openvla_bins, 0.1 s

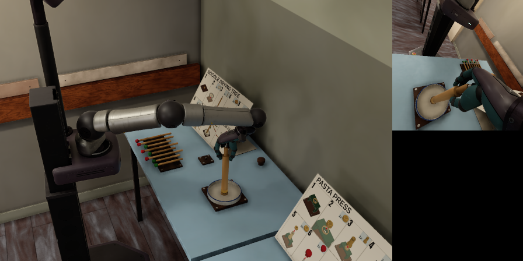R 124 110 1896, 1 83 55, -94 -19 29, 26, tips 15 26 125, 24 67 125, 6 67 125, -10 40 66, -22 39 60. Base. Camera 2115, 0 -83 -55

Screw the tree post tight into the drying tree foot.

127 128 128 128 150 142 65 128 128 128 128 126 128 128 127 128 128 128 128 128 128 128 128 128 128
